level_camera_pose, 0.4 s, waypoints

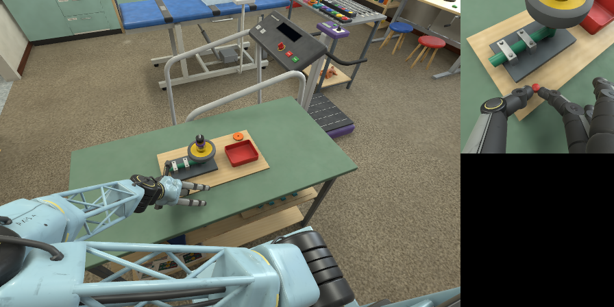R -201 785 477, 21 81 55, 95 -2 -32, 7, tips 0 -20 177, 30 109 169, 0 11 178, -30 110 169. Base. Head -20 50. Camera 1629, 0 77 64, 100 0 0
R450696369521581555595498468007t500500500i500500500m500500500r500500500 B500500500 E500500

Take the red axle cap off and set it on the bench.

R450699370521581555595498468000t500505499m500494498r500501499
